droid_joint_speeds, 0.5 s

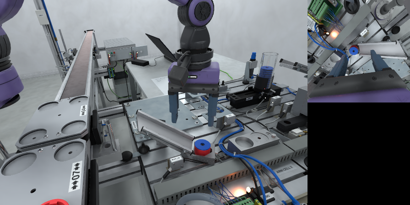R joints 6 -4 34 116 0 31 -59, 475 -29 121, 0 0 -100, -84 55 0, 70. Camera 311 -328 348, 22 85 -48, 95 -29 -8

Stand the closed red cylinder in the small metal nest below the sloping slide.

done
